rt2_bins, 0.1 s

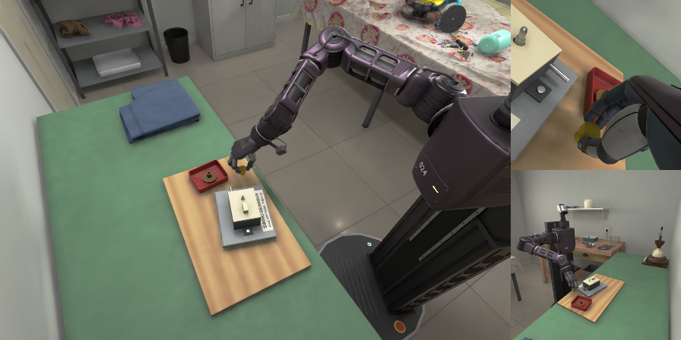R 558 -183 70, 2 0 -100, 99 12 2, 16, tips 13 25 104, 20 52 105, 4 54 105, -8 34 51, -17 33 46. Camera 588 368 738, -8 -63 -77, -100 9 3

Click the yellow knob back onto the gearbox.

0 128 135 142 128 128 128 252 128 127 128 128 128 128 128 129 128 128 128 128 128 128 127
